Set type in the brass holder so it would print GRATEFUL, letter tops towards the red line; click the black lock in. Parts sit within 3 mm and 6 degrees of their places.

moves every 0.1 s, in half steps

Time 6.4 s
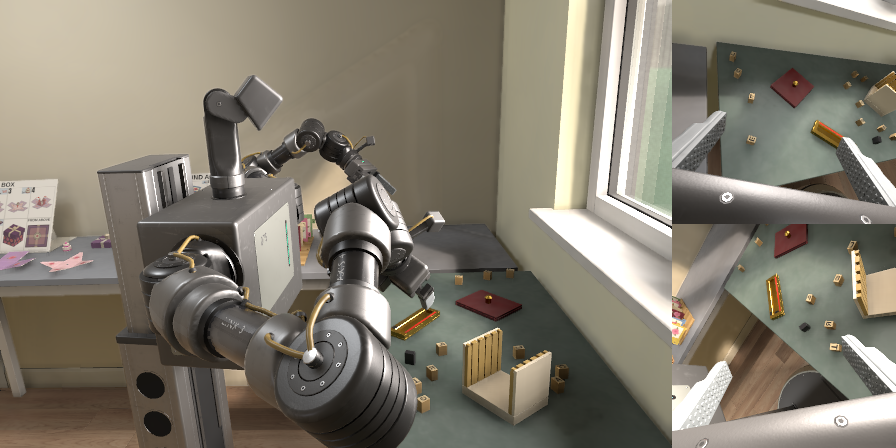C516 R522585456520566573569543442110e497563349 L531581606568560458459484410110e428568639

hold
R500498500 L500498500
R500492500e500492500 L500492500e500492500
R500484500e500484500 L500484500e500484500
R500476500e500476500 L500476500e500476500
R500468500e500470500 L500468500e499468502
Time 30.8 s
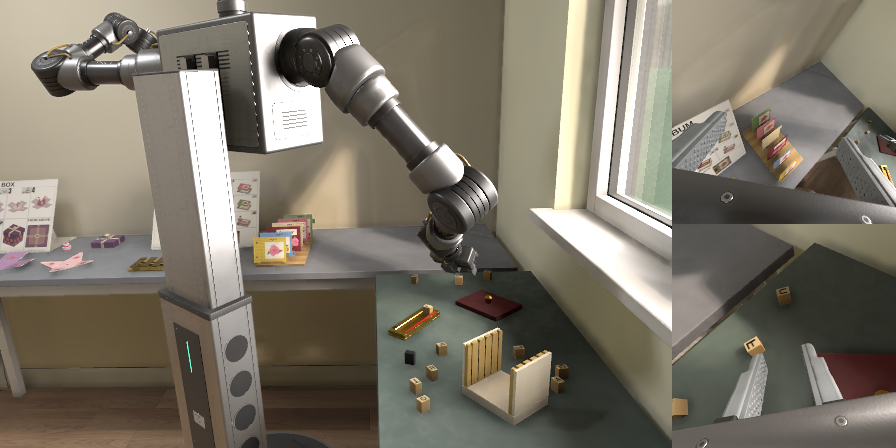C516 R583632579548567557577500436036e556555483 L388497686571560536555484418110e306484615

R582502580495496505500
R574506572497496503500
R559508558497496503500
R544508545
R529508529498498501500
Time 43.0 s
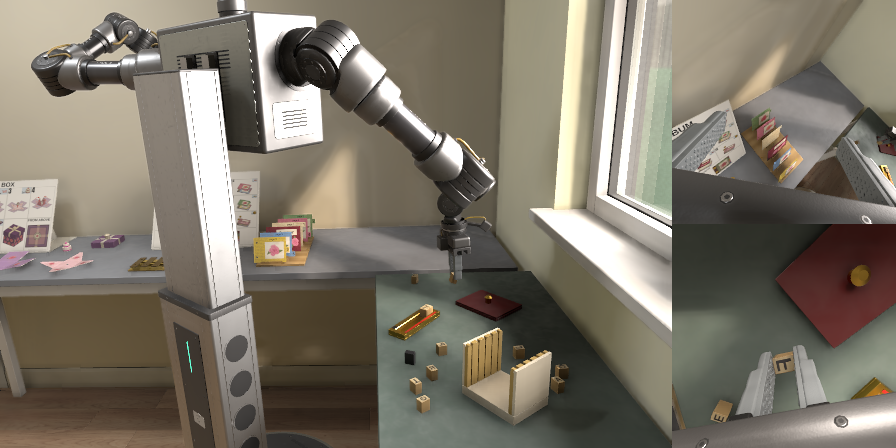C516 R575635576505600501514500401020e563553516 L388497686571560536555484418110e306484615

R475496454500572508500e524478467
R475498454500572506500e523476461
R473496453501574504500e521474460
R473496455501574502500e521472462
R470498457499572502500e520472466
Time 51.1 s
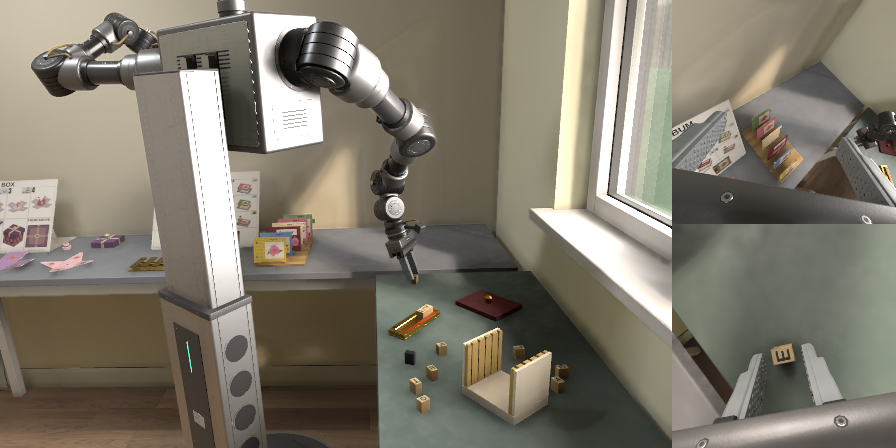C516 R549644601530594484452500412036e546534575 L388497686571560536555484418110e306484615

hold
hold
hold
R500500500
hold
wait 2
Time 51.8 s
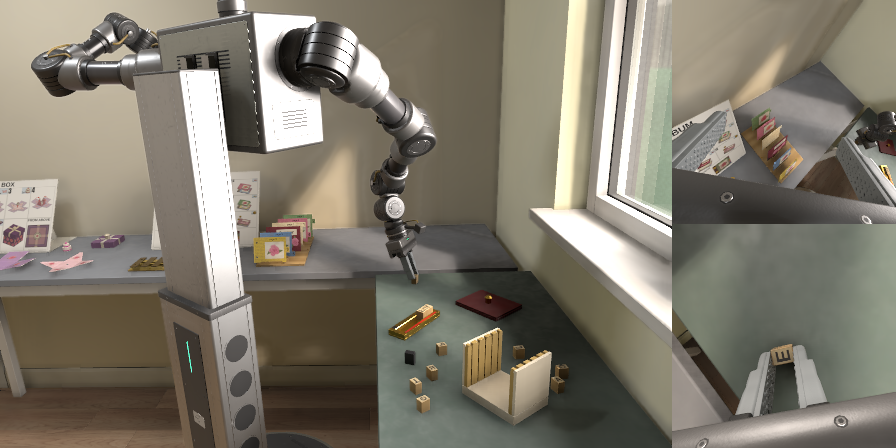C516 R549644601530594483452500412020e546534575 L388497686571560536555484418110e306484615

R501484498
R502468492500496500500
R510460472500484500500
R515462444500472500500
R521466415500456500500e585472432
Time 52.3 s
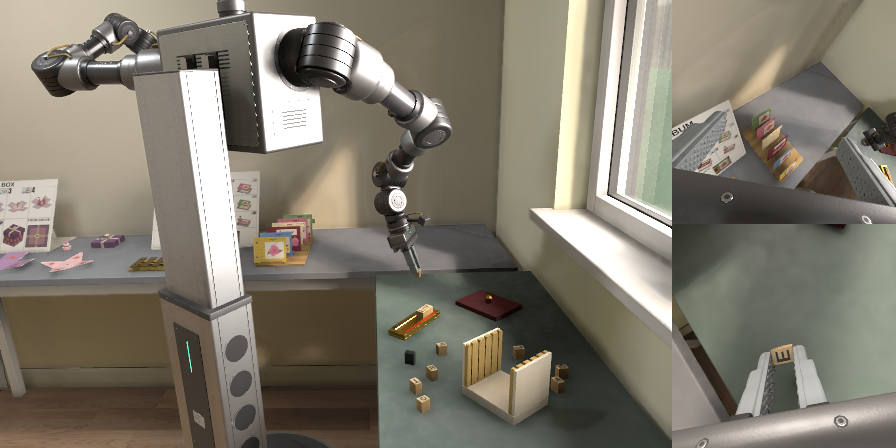C516 R551636594532594488465500406020e555528571 L388497686571560535555484418110e306484615

R520470396500446500500e588486406
R514476388500440500500e583496388
R504480387500438500500e571504378
R495486389499438502500e561508367
R487490391499438502500e550514350
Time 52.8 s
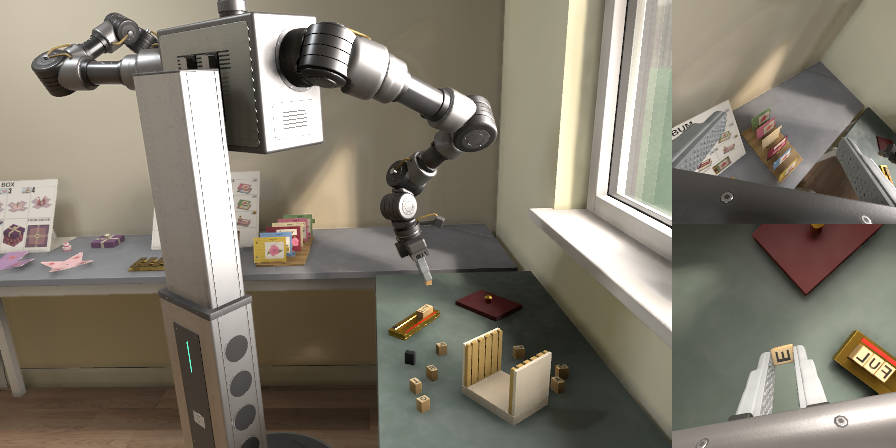C516 R553631566534594506517500401020e575527544 L388497686571560536555484418110e306484615

R479492401500442500500e538508353
R474496406500444500500e533492366
R470500419502448501500e523480392
R469504431502452501500e514484404
R470506442500456500500e503498407
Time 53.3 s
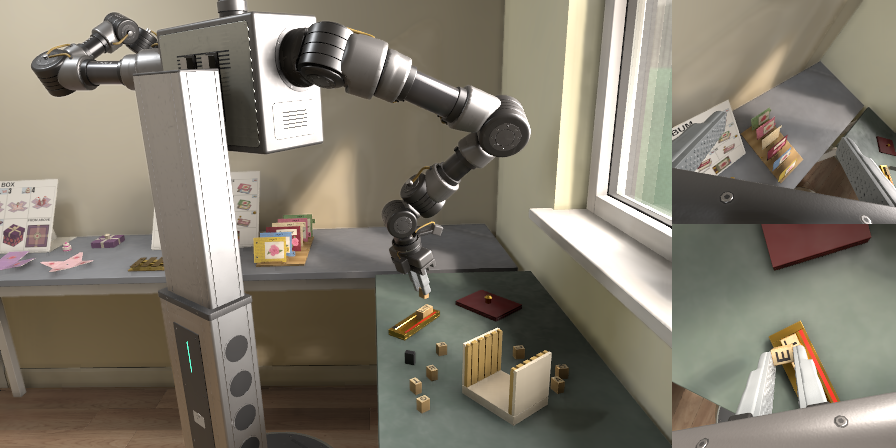C516 R546631544528594520558500419020e582526513 L388497686571560536555484418110e306484615

R472512451500462500500e492512417
R476516460502468501500e485520434
R485518473502478501500e486520455
R493518488502488501500e488518470
R496512499502494501500e493512488
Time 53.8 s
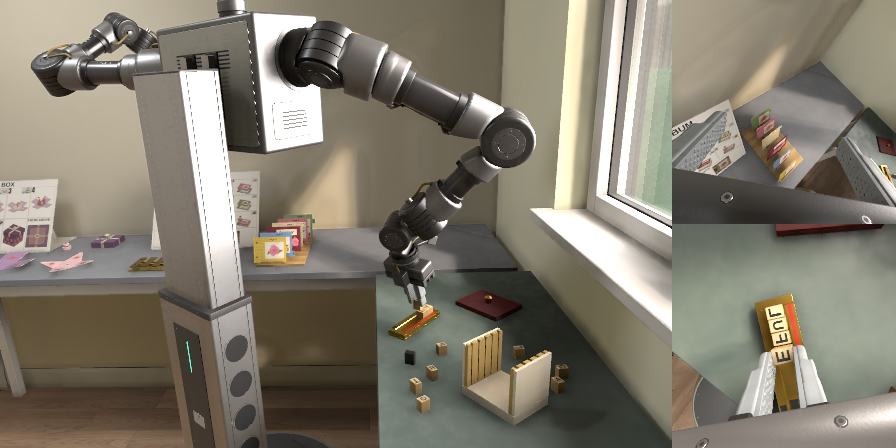C516 R542634537523594525573500432020e579529498 L388497686571560536555484418110e306484615

hold
hold
hold
R500502500
R500510500
R498520499e491516495
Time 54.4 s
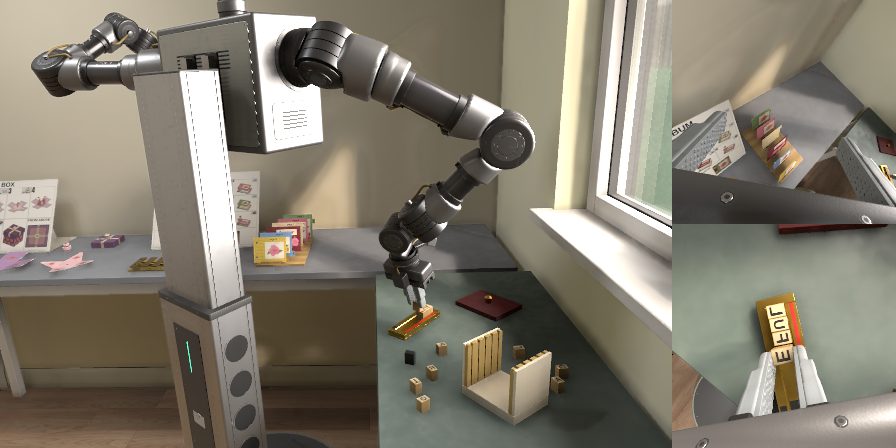C516 R542635537523594526574500432020e579530498 L388497686571560536555484418110e306484615

R498526499e486520490
R498526499e486520490
R500522500e489516493
R501520502e491514493
R503516503e492512492
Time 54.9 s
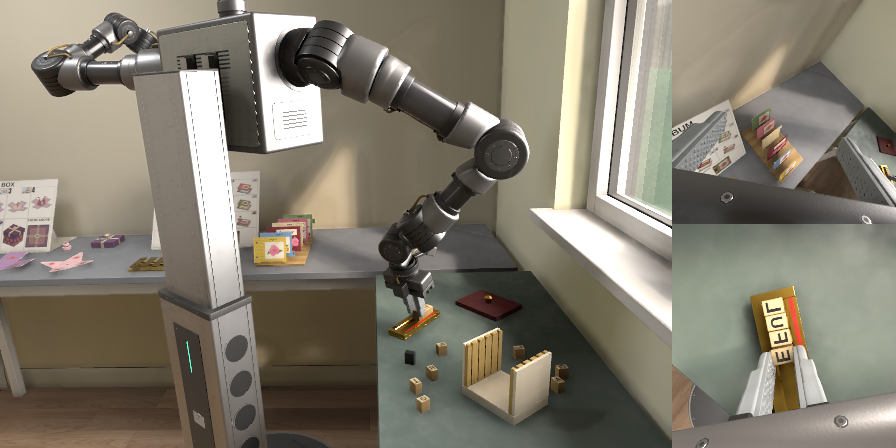C516 R542641537523594526574500432020e576535496 L388497686571560536555484418110e306484615

R503512503e492510490
hold
hold
R500500500
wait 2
R500500500500502500516
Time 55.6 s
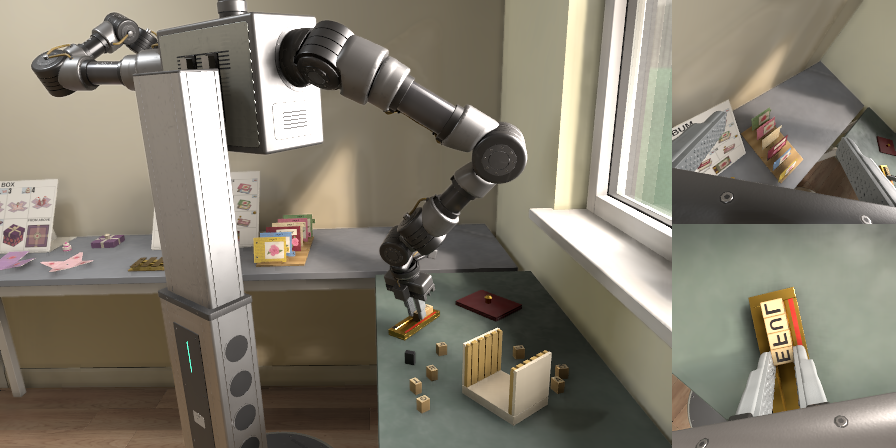C516 R542643537523594525574500432020e575536495 L388497686571560536555484418110e306485616

hold
R500500500500500500500
hold
hold
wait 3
R501486498e498494483
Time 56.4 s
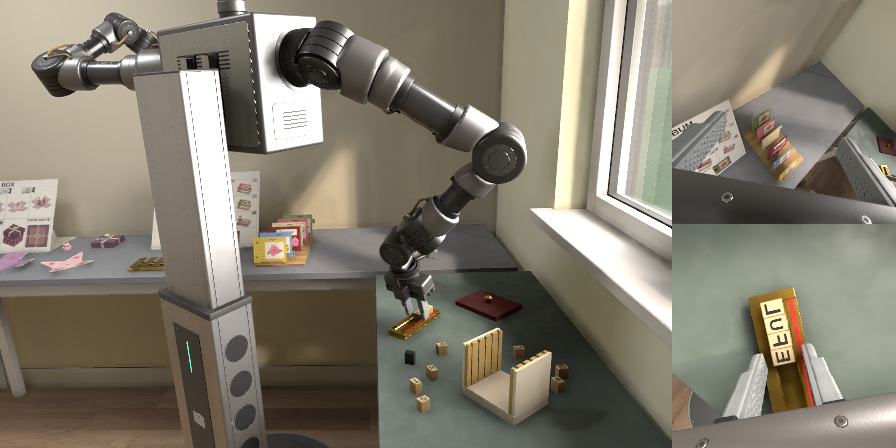C516 R542643537523594525573500432036e575536495 L388497686571560536555484418110e306485616

R502470494e498486460
R511454476500504500500e498472431
R523448453500508500500e492462409
R531444424500512500500e488444391
R533444401500514500500e487430391
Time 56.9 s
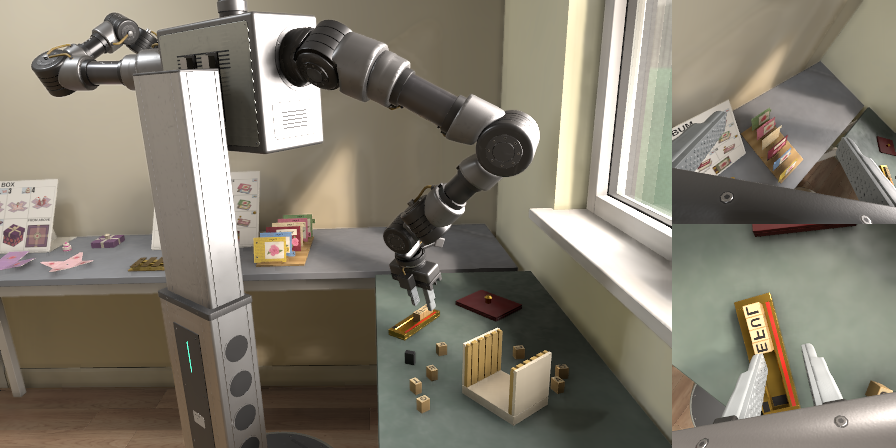C516 R546632529524594524570500429036e574528477 L388497686571560536555484418110e306484615

R525446387500514500500e483426402
R514452380500516500500
R498460379500516500500
R486466378501518498500
R471474378501518498500
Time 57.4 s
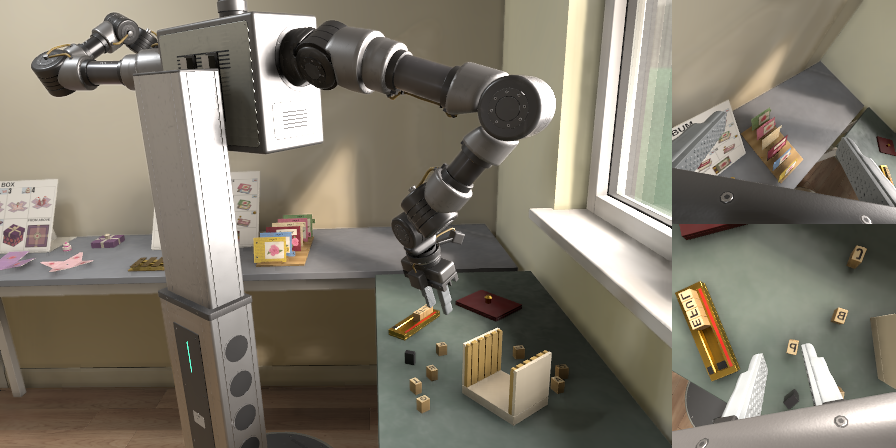C516 R549621502527594521561500421036e569511455 L388497686571560536555484418110e306484615

R456484380501518498500e467492454
R443500389500516500500
R434516395500516500500
R435540418500514500500e458566486
R442560439500512500500
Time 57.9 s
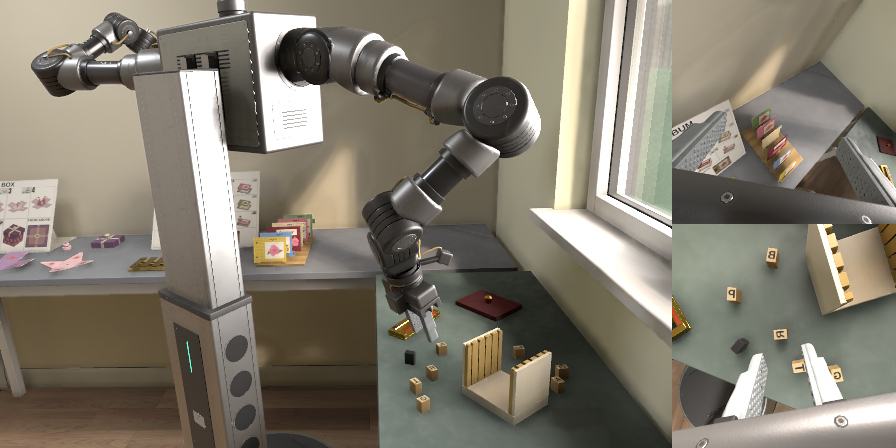C516 R535622472530594517548500412036e560517447 L388497686571560536555484418110e306484615

R462566465
R480562484
R493546496498502499500
R498530499
R500514500
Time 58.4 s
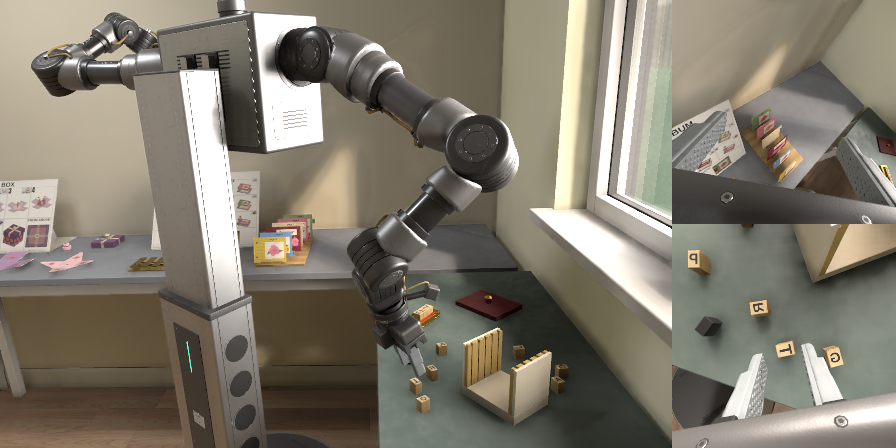C516 R529635467531594515544500410036e554529448 L388497686571561536555484418110e306484615

hold
hold
hold
R500512500500498500500
R500526500
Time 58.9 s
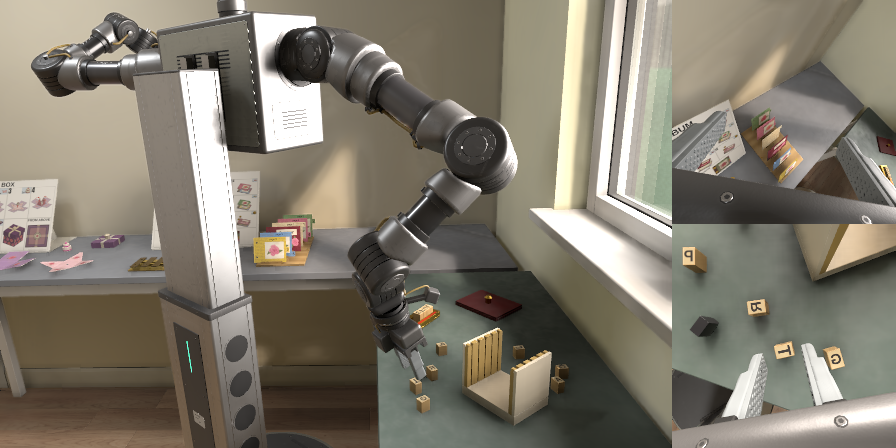C516 R530637467531594515545500411036e554530449 L388497686571560536555484418110e306484615

R499532502500498500500
R500532500500498500500
R500526500
R500518500
R500510500
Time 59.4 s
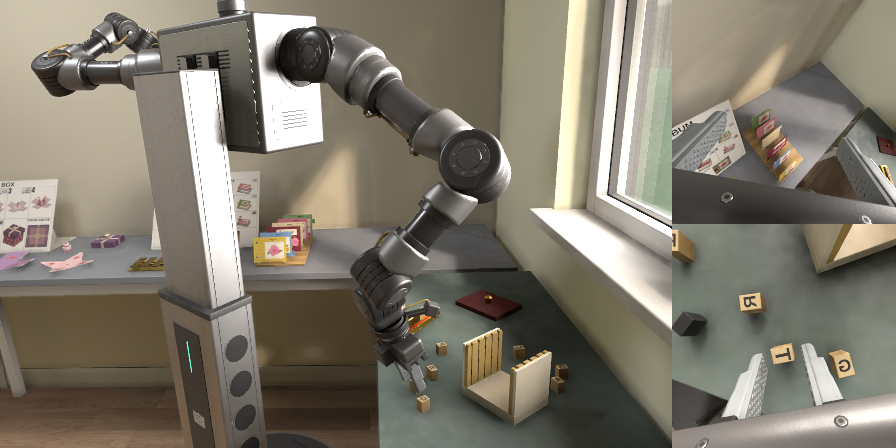C516 R530644467530594516546500411036e552534450 L388497686571560536555484418110e306484615

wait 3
R500498500500500500464
hold
R500500500
hold
hold
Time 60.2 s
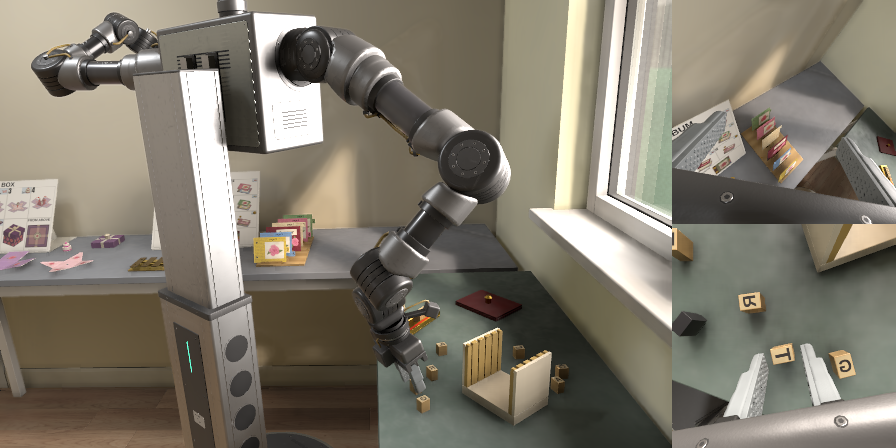C516 R530644467530594516546500411026e552535451 L388497686571560536555484418110e306484615

hold
hold
hold
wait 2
R500484500
R503468503
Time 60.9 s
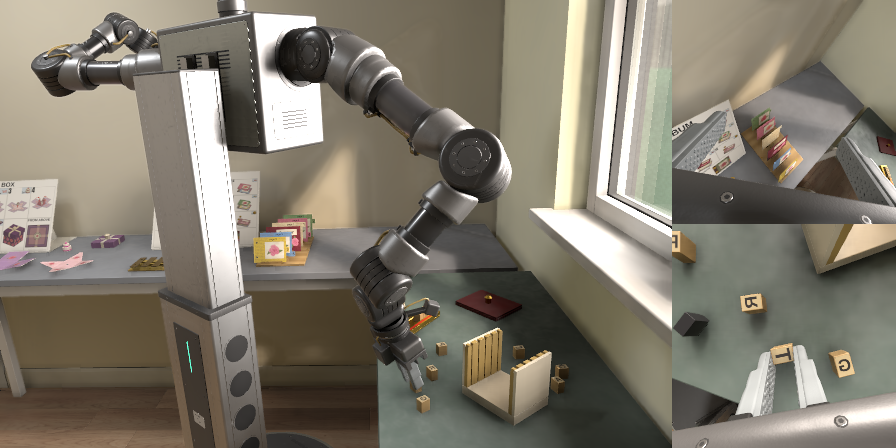C516 R530642467530594516546500411020e552534450 L388497686571560536555484418110e306484615

R512450509500498500500
R526440526500494500500
R547442554500490500500
R563452581500486500500
R563468602502484501500e544454520
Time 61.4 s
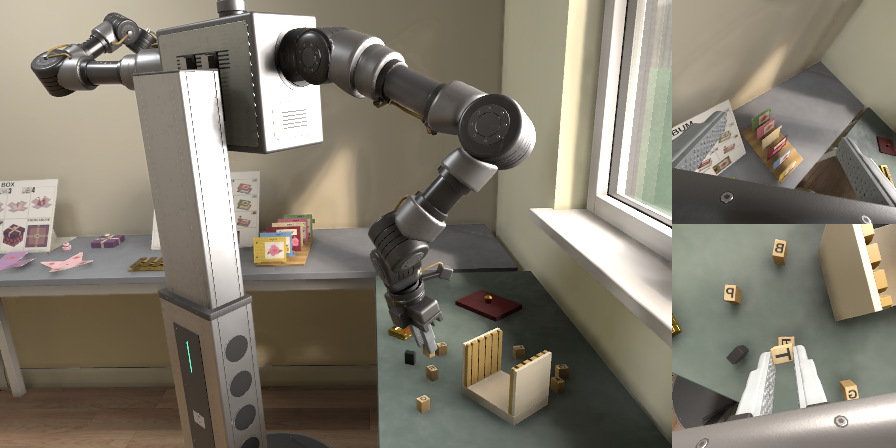C516 R540629479529594517553499415020e560521449 L388497686571560536555484418110e306484615

R556482613502484501500
R541494621502484501500
R526500625500482500500
R508508629500482500500
R496512628500482500500
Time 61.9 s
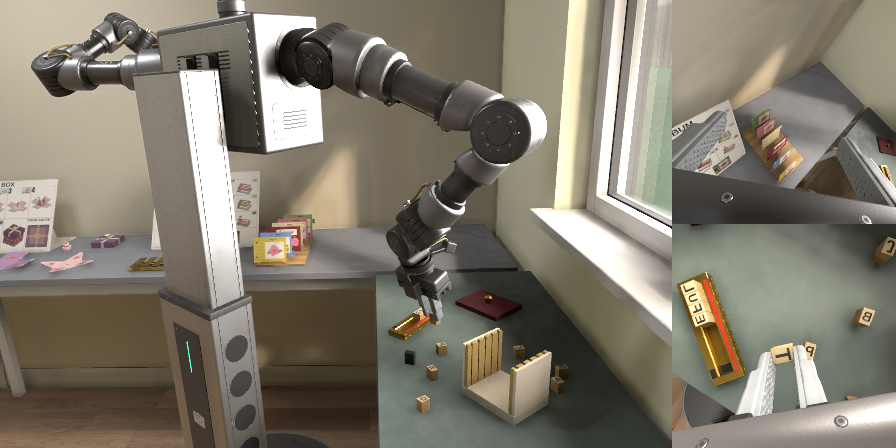C516 R546629510527594522565500424020e567521458 L388497686571560536555484418110e306485616

R482516617500484500500
R474518601500486500500e511554567
R470518579500488500500
R471518560500490500500
R477516537499494502500
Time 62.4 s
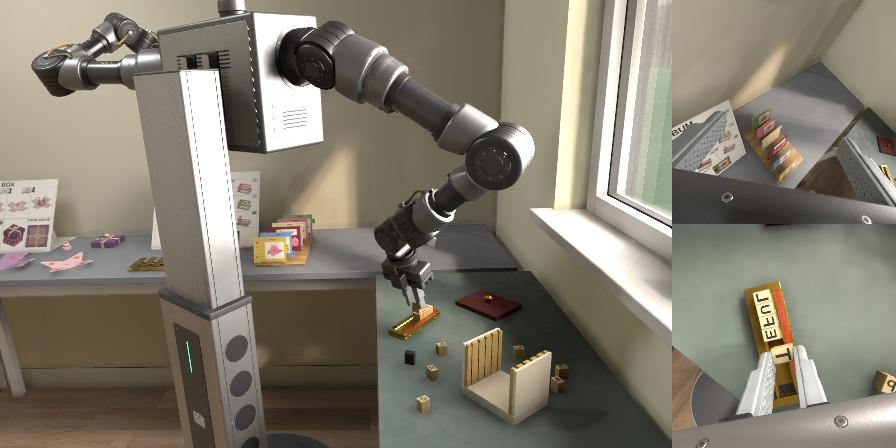C516 R540633532524594525573499431020e569534473 L388497686571560536555484418110e306484615

R486512521500496500500
R495506509
hold
R500500500
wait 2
R500512500
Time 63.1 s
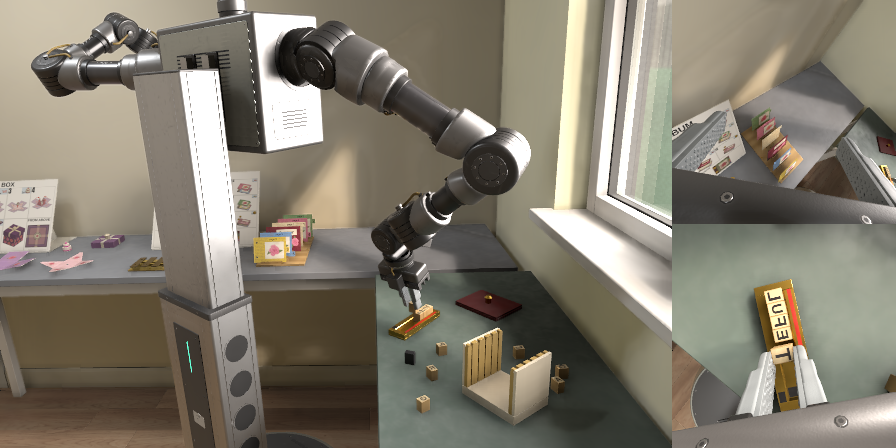C516 R539635534524594525573499432020e568537475 L388497686571560536555484418110e306484615

R500524500
R502528501
R502524501
R502522501
R501520502
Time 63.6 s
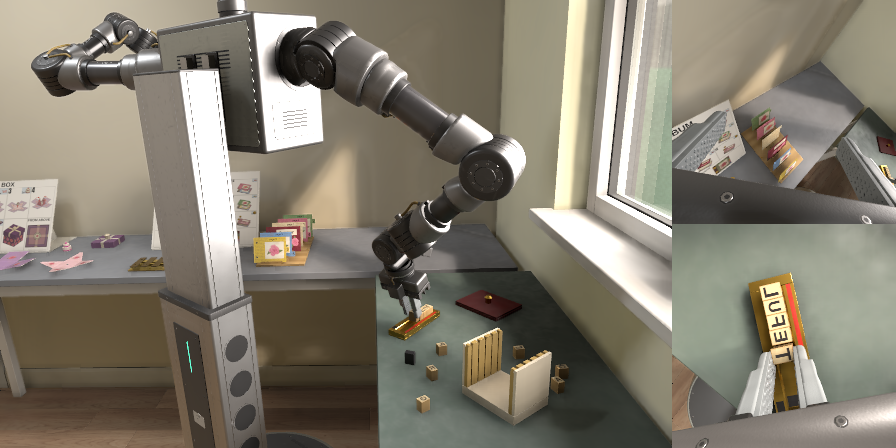C516 R539641534524594525573500432020e567540477 L388497686571560536555484418110e306484615

R504516501
R501512502
hold
hold
hold
R500502500499500502516
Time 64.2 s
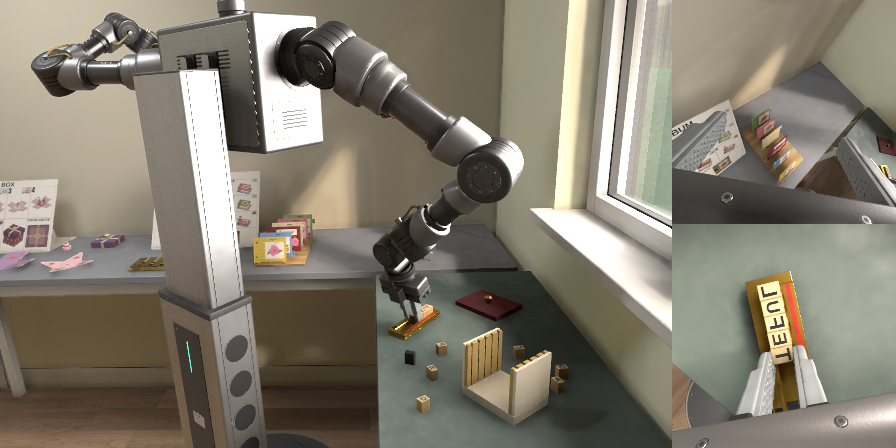C516 R539643534524594525573499432020e567541478 L388497686571560536555484418110e306484615

hold
hold
hold
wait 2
R500498500
hold
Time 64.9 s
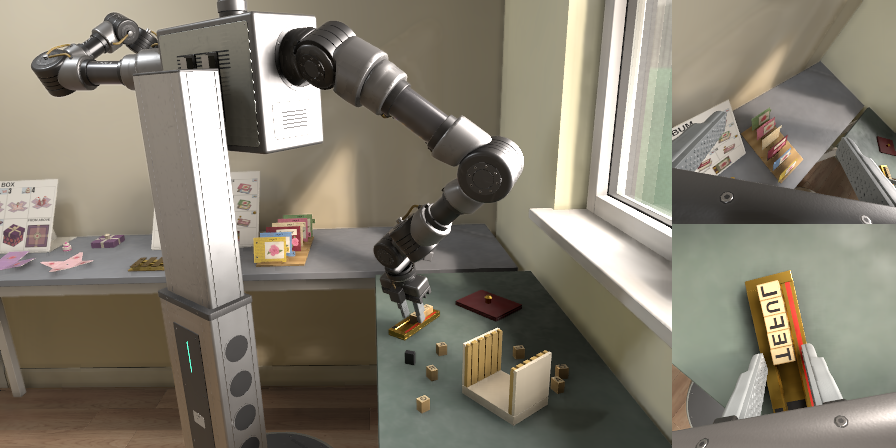C516 R539643534523594525573500432036e567541478 L388497686571560536555484418110e306484615

hold
hold
R502486501500502500500
R506472500500506500500
R518468497500520500500
R529476491498536501500
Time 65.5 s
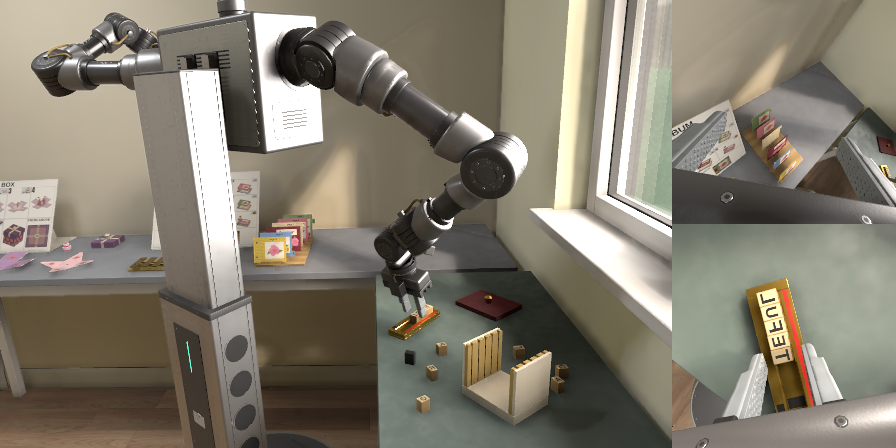C516 R541639534525594523569500428036e568538477 L388497686571560536555484418110e306484615

R542484491496552505500
R551486487496562505500
R557488480496568505500e513488512
R556492476496570507500e512494516
R557494474498572508500e510496517
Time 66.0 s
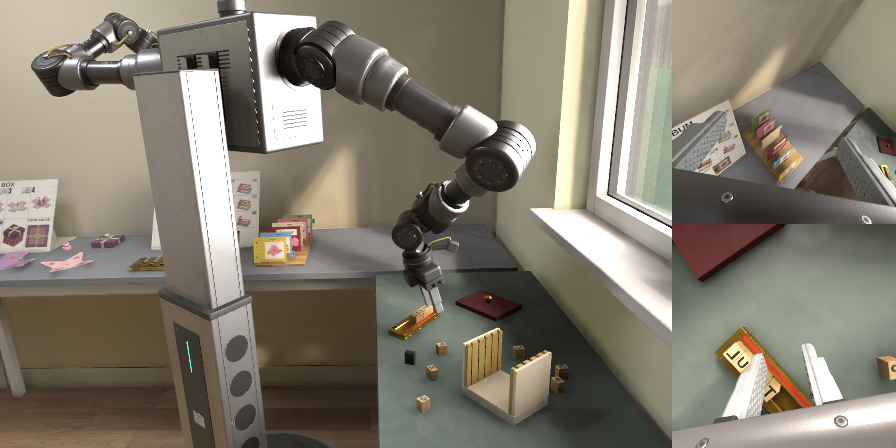C516 R553635531528596507524500403036e571535478 L388497686571560536555484418110e306484615

R554496471498570508500
R555496467498570506500
R551496464498570506500
R550496462500570506500
R548498461502570507500
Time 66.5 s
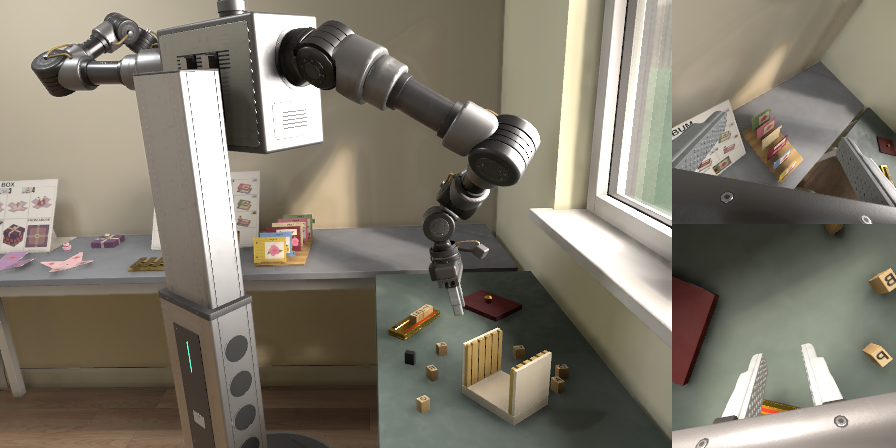C516 R567634523522597492464500407036e573532478 L388497686571560536555484418110e306484615

R547498459502570507500
R545498456503570505500
R544498454505568504500
R542498451505568504500
R541498449505568504500
